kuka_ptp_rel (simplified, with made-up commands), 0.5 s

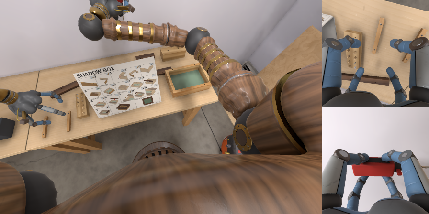R joints 12 74 -79 102 -18 -109 -59, 841 -2 472, 92 -40 0, 28 65 -71, 56, tips 0 -37 177, 37 0 177, -1 39 177, -38 1 177. L joints 92 81 -99 115 87 -80 -9, 513 505 108, 4 -18 -98, -85 51 -13, 108, tips 0 64 179, 64 0 179, 0 -63 178, -63 0 179. Torso joints 324. Base. Camera 96 -12 745, 40 -11 -91, -26 -97 0

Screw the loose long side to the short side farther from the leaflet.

R: PTP_REL {A1 0.07, A2 -0.04, A3 0.01, A4 -0.05, A5 0.03, A6 0.11, A7 0.03}
R: GRIP(41.3)
L: PTP_REL {A1 -0.11, A2 0.01, A3 0.00, A4 -0.03, A5 -0.02, A6 -0.02, A7 0.09}
L: GRIP(108.2)
SET_base({forward -40.9, left -22.7, turn_left 16.20})
